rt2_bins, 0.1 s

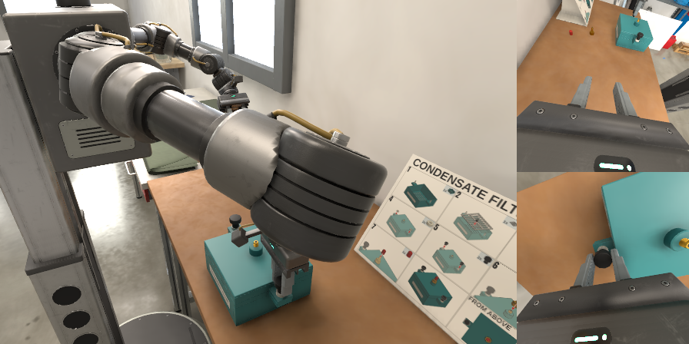R 321 -394 931, 0 0 -100, 0 100 0, 30. L 487 239 1035, -2 -85 -53, -100 1 1, 40. Base. Camera 81 -813 1454, 36 80 -48, 91 -41 0

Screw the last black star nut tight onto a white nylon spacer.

0 128 127 128 128 128 128 162 128 128 128 128 128 128 162 128 128 128
